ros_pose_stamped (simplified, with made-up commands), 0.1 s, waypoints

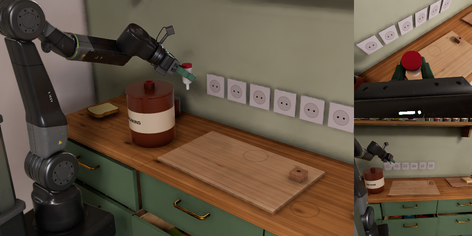R 496 -215 269, 57 -54 -62, -69 -72 0, 30. Camera -688 -934 718, 77 50 -40, 53 -85 -4
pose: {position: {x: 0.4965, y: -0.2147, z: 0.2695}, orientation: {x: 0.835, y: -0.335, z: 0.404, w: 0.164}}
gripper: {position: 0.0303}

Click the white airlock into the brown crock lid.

pose: {position: {x: 0.5028, y: -0.1358, z: 0.2881}, orientation: {x: 0.855, y: -0.283, z: 0.413, w: 0.137}}
gripper: {position: 0.0001}
